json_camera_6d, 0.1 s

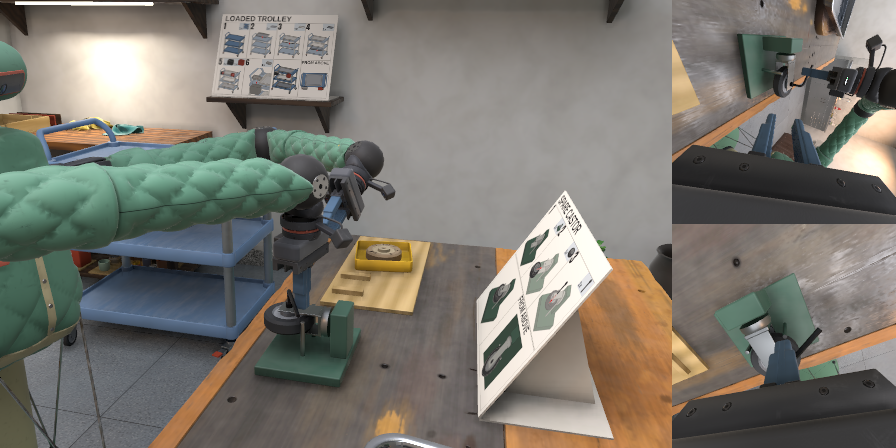R -58 131 990, -1 95 32, -43 28 -86, 0. L -17 6 1181, -39 71 -59, -27 -70 -66, 24. Camera 557, 1 -95 -31
{"right": {"position": [-0.058, 0.131, 0.990], "rotation": [0.904, 0.146, -0.401, -0.427, 0.280, -0.860], "gripper": 0.000}, "left": {"position": [-0.017, 0.006, 1.181], "rotation": [0.881, 0.097, -0.463, -0.273, -0.695, -0.665], "gripper": 0.024}}

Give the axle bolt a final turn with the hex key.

{"right": {"position": [-0.102, 0.134, 0.978], "rotation": [0.904, 0.145, -0.402, -0.427, 0.277, -0.861], "gripper": 0.000}, "left": {"position": [-0.017, 0.005, 1.182], "rotation": [0.881, 0.097, -0.463, -0.273, -0.696, -0.664], "gripper": 0.024}}
